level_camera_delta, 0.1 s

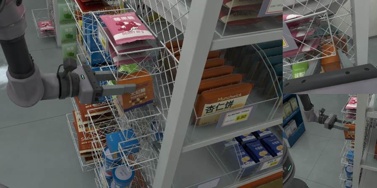R 7 521 657, 91 16 39, 40 0 -92, 49. Camera 1045, 6 65 76, 100 -9 0

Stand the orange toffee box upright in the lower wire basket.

R483500493499501502497
